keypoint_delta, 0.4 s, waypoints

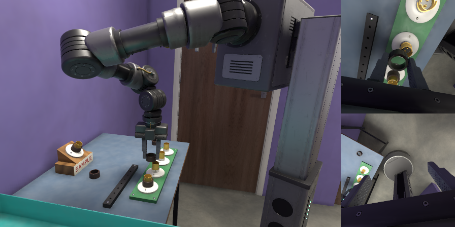R 188 -32 1231, 0 100 0, 84 0 53, 110. L -56 362 733, -1 100 0, 100 1 -9, 36. Camera 453, 1 26 97, 100 -4 0

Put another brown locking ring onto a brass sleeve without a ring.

R500500500500501501500501501 L517510508466499504536499495
